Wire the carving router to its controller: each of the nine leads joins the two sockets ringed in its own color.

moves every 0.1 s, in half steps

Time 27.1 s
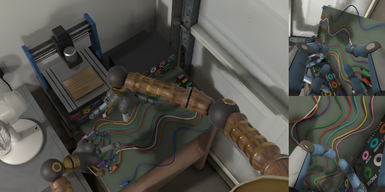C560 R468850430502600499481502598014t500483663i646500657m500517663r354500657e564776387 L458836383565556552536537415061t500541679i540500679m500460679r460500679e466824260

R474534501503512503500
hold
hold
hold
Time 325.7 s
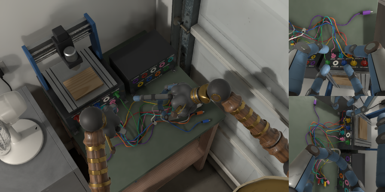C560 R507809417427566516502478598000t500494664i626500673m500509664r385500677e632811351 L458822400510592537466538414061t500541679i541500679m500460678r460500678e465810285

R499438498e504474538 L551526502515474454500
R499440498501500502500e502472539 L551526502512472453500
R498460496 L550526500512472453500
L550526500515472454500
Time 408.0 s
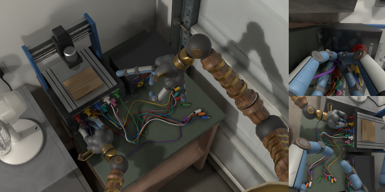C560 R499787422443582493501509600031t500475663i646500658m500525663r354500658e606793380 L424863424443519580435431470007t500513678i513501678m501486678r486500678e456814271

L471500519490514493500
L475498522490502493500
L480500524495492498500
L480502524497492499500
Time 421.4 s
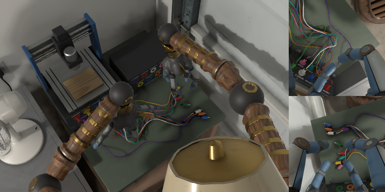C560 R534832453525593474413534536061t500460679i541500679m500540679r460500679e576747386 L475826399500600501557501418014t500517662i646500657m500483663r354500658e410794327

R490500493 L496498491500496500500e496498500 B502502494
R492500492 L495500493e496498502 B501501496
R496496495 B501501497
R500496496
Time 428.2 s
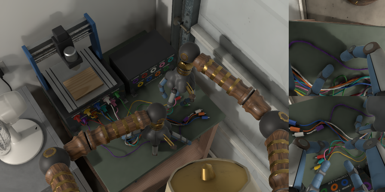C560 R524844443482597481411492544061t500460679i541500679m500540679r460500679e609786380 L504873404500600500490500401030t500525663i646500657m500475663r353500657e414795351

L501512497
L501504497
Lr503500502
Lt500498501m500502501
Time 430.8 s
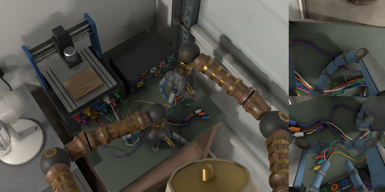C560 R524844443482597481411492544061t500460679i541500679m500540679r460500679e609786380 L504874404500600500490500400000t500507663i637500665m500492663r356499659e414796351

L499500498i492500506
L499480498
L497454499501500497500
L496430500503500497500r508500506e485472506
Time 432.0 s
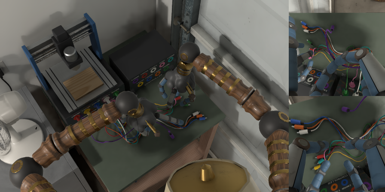C560 R524844443482597481411492544061t500460679i541500679m500540679r460500679e609786380 L498830409529593521489525404000t500507664i629500671m500492664r380500675e394787339

L495460502510502487500r505500503e481508476
L498470501509502490500e488506483
L499476498508502492500
L501476497506500493500
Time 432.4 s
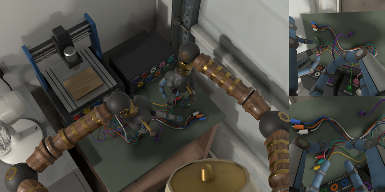C560 R524844443482597481411492544061t500460679i541500679m500540679r460500679e609786380 L497824410536590526490531406000t500507664i629500671m500492664r384500677e390789335

L501476497504500494500
L501476497504502494500
L501474497506502493500
L503468497504500494500
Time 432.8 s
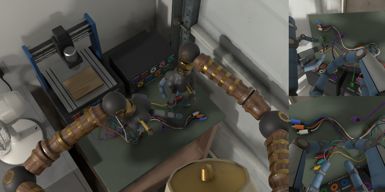C560 R524844443482597481411492544061t500460679i541500679m500540679r460500679e609786380 L497818410540587529491535407000t500507664i629500671m500492664r384500677e388790332

R503498492499502503500 L504460498502500495500
R510494467495504524500 L502450499503500497500e495476509
R517488440494508546500 L501448497
R524484426494510555500 L505464496
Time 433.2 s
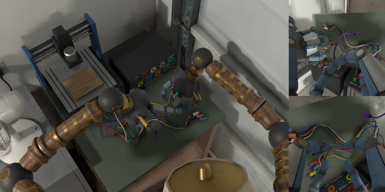C560 R525843434461590480416474548061t500460679i541500679m500540679r460500679e619795373 L497808410542586530492536407000t500507664i629500671m500492664r384500677e387785333

R522484425493510558500
R517486425491510559500
R515488430491510554500e534604393
R508492455494506536500
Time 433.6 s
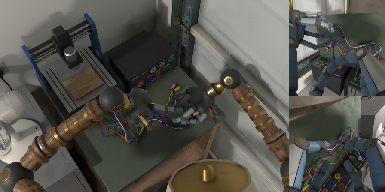C560 R528839420428567481436447556061t500460679i541500679m500540679r460500679e632820350 L497808410542586530492536407000t500507664i629500671m500492664r384500677e387784334

hold
hold
hold
R501498497
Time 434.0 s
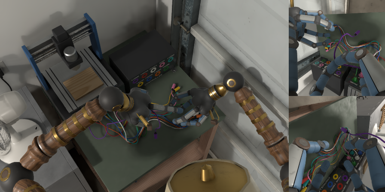C560 R527839419426564480438446556061t500460679i541500679m500540679r460500679e632823347 L497808410542586530492536407000t500507664i629500671m500492664r384500677e387785334

hold
hold
hold
hold
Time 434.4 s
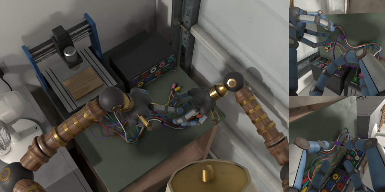C560 R528839419426564480438446556061t500460679i541500679m500540679r460500679e632823347 L497808410542586530492536407000t500507664i629500671m500492664r384500677e387785334

hold
hold
hold
hold
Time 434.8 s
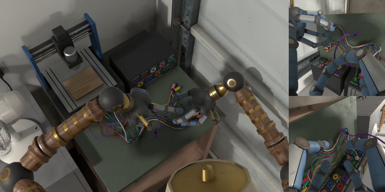C560 R528839419426564480438446556061t500460679i541500679m500540679r460500679e632823347 L497808410542586530492536407000t500507664i629500671m500492664r384500677e387785334

hold
hold
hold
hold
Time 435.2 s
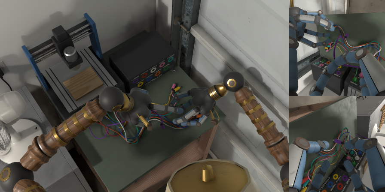C560 R528839419426564480438446556061t500460679i541500679m500540679r460500679e632823347 L497808410542586530492536407000t500507664i629500671m500492664r384500677e387785334

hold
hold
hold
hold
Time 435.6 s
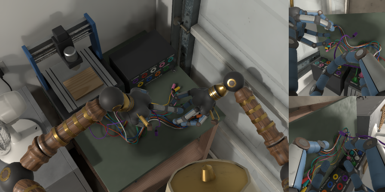C560 R528839419426564480438446556061t500460679i541500679m500540679r460500679e632823347 L497808410542586530492536407000t500507664i629500671m500492664r384500677e387785334

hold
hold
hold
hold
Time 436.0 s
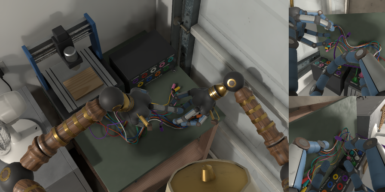C560 R528839419426564480438446556061t500460679i541500679m500540679r460500679e632823347 L497808410542586530492536407000t500507664i629500671m500492664r384500677e387785334

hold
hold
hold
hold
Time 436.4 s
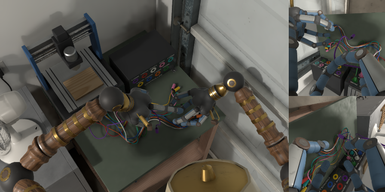C560 R528839419426564480438446556061t500460679i541500679m500540679r460500679e632823347 L497808410542586530492536407000t500507664i629500671m500492664r384500677e387785334

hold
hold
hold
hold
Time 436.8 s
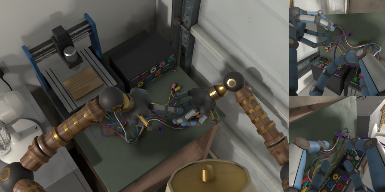C560 R528839419426564480438446556061t500460679i541500679m500540679r460500679e632823347 L497808410542586530492536407000t500507664i629500671m500492664r384500677e387785334

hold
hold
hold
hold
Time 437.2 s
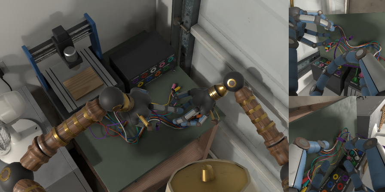C560 R528839419426564480438446556061t500460679i541500679m500540679r460500679e632823347 L497808410542586530492536407000t500507664i629500671m500492664r384500677e387785334

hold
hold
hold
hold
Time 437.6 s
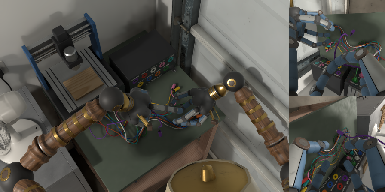C560 R528839419426564480438446556061t500460679i541500679m500540679r460500679e632823347 L497808410542586530492536407000t500507664i629500671m500492664r384500677e387785334

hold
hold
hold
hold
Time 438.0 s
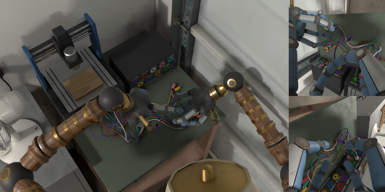C560 R528839419426564480438446556061t500460679i541500679m500540679r460500679e632823347 L497808410542586530492536407000t500507664i629500671m500492664r384500677e387785334

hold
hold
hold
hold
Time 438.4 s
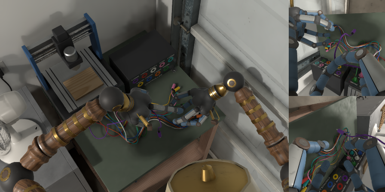C560 R528839419426564480438446556061t500460679i541500679m500540679r460500679e632823347 L497808410542586530492536407000t500507664i629500671m500492664r384500677e387785334

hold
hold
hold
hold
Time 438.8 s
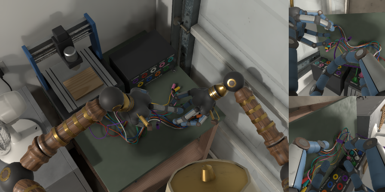C560 R528839419426564480438446556061t500460679i541500679m500540679r460500679e632823347 L497808410542586530492536407000t500507664i629500671m500492664r384500677e387785334

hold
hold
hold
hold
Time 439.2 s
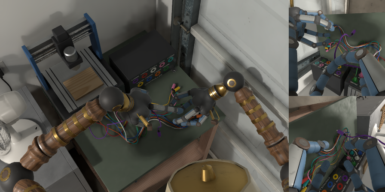C560 R528839419426564480438446556061t500460679i541500679m500540679r460500679e632823347 L497808410542586530492536407000t500507664i629500671m500492664r384500677e387785334

R478504499499478492500
R456508500495456485500
R446510502494448481500
R447510499496450480500
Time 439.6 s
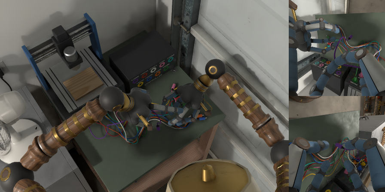C560 R519841419443570457418455536061t500460679i541500679m500540679r460500679e622811362 L497808410542586530492536407000t500507664i629500671m500492664r384500677e387784334

R452510495496454482500
R458510490497458484500
R467514484499468487500e421450544
R474518481500476489500t500504499i498500500m500498500r502500500
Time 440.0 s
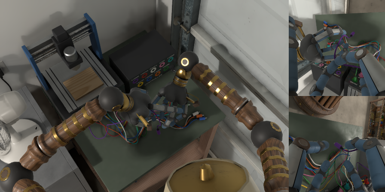C560 R511845416466574442407466511061t500460679i541500679m500540679r460500679e604798376 L497808410542586530492536407000t500507664i629500671m500492664r384500677e387784334

R484522479499484492500t500509499i492500500m500492500r508500500
R487524475500488496500t500512500i488500500m500489500r511500500
R490524472501490497500t500511500i488500500m500488500r512500500e483496505
R491522474498492496500t500504500i495500500m500495500r505500500e488486507
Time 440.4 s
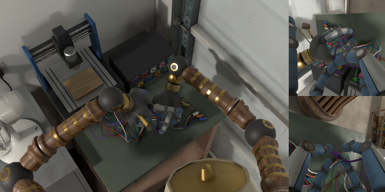C560 R508850411475574438405469502037t500473679i529500679m500529679r471500679e598796377 L497808410542586530492536407000t500507664i629500671m500492664r384500677e387784334

R497512484499496498500t500505500i495500500m500495500r505500500e491486508
R499502494t500504500i495500500m500495500r505500500e493494503
Rt500504500i495500500m500495500r505500500
R503498497500500500500t500505500i494500500m500495500r505500500
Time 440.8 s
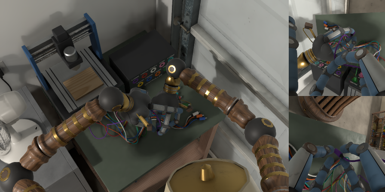C560 R507851410476574438405470501027t500477679i524500679m500524679r476500679e597795378 L497808410542586530492536407000t500507664i629500671m500492664r384500677e387784334

R504498498i494500500m500495500r505500500
Rt500505500i494500500m500494500r506500500
Rt500505500i494500500m500494500r506500500
Rt500505500i494500499m500494499r506500499
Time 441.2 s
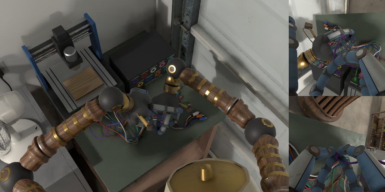C560 R508851410476574438405470501015t500483679i517500680m500518680r482500680e597795378 L497808410542586530492536407000t500507664i629500671m500492664r384500677e387784334

Rt500505500i494500499m500494499r506500499
Rt500501499i498500499m500498499r502500499
Rt500509494i487500492m500487492r514500492
Rt500517489i476500484m500476484r525500484
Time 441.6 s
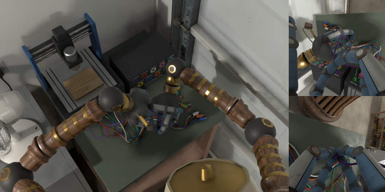C560 R508851410476574438405470501010t500485679i514499678m500515678r484500679e597795378 L497808410542586530492536407000t500507664i629500671m500492664r384500677e387784334

Rt500522486i470501479m500469479r532500478
Rm500471480
Ri472501481m500472481r530499479
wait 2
L498498496500502500500t500494494i502500499m500510491r497500499
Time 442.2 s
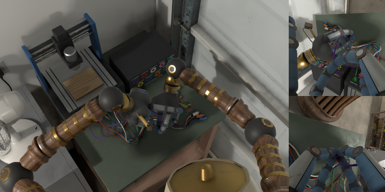C560 R508851410476574438405470501009t500486678i513499677m500514677r485500678e597795378 L497808410542586530492536407000t500507664i629500671m500492664r384500677e387784334

R500496500503498503500 L493498494500504500500t500504497i506500496m500499495r486500492
R489494514519490513500 L483492492500506500500t500515499i513500490m500487499r476500485
R480492529535482524500 L473484488500508500500t500516500m500483500r479500486
R474488535541478528500i471501480m500471480 L462474484498512501500t500513502r486500490
